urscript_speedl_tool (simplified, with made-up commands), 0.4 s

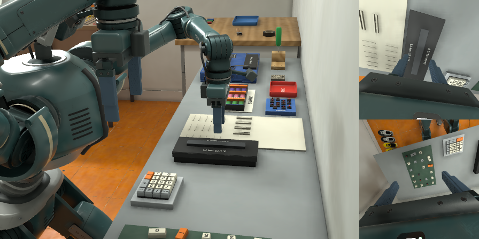R -101 250 680, 0 100 0, 22 0 98, 110. L 86 476 1079, 1 100 0, -20 0 -98, 53. Base. Camera 577, -2 39 92, 100 4 0

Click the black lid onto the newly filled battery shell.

right: speedl(in_tool([0.000, 0.000, 0.000, 0.00, 0.00, 0.00]), a=5)
right: rq_move(0)
left: speedl(in_tool([0.002, 0.000, -0.118, 0.00, 0.00, 0.00]), a=5)
left: rq_move(70)
set_base([0.000, 0.000, 0.000])
